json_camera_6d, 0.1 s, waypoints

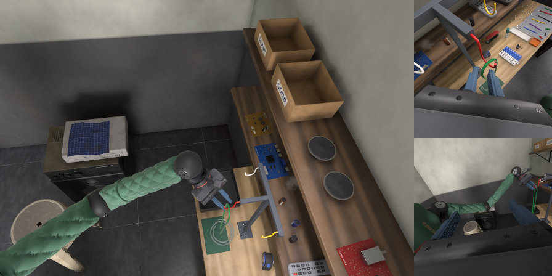R -162 613 454, -32 -78 54, 94 -23 24, 110. L 64 225 932, 59 68 44, -69 71 -16, 22. Camera 2018, 6 -52 -85
{"right": {"position": [-0.162, 0.613, 0.454], "rotation": [0.065, -0.588, -0.807, 0.944, -0.226, 0.240], "gripper": 0.110}, "left": {"position": [0.064, 0.225, 0.932], "rotation": [0.419, 0.205, -0.884, -0.690, 0.705, -0.163], "gripper": 0.022}}

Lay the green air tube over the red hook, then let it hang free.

{"right": {"position": [-0.162, 0.613, 0.454], "rotation": [0.064, -0.587, -0.807, 0.944, -0.227, 0.239], "gripper": 0.110}, "left": {"position": [0.046, 0.205, 0.920], "rotation": [0.409, 0.214, -0.887, -0.693, 0.705, -0.149], "gripper": 0.028}}
